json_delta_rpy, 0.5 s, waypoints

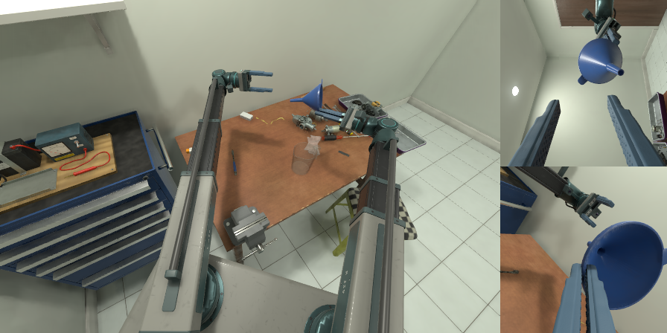R 753 -58 1129, 33 94 -9, 81 -23 54, 4. L 833 165 1177, -7 -99 11, -11 -10 -99, 55. Camera 36 22 1608, 60 17 -78, 28 -96 0

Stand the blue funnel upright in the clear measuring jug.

{"right": {"position": {"x": -30.8, "y": -65.5, "z": -107.8}, "rotation": {"roll": -29.1, "pitch": 1.0, "yaw": -0.8}, "grip": 0.00}, "left": {"position": {"x": 0.2, "y": 5.4, "z": 0.0}, "rotation": {"roll": -0.1, "pitch": 0.0, "yaw": 0.0}}}
